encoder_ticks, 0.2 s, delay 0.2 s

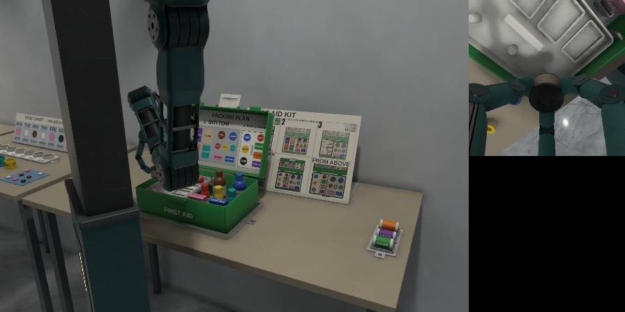R joints -93 5 124 -26 -97 -144, 104 349 950, -4 3 -100, -69 -73 0, 32, tips 0 -25 152, 21 12 152, -21 12 152. Torso joints 745. Base. Camera -217 -803 1391, 43 84 -33, 88 -47 -3
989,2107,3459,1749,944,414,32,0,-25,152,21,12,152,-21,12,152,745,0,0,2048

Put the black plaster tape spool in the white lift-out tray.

972,2085,3388,1762,1035,453,18,0,-18,149,11,6,148,-11,6,148,745,0,0,2048
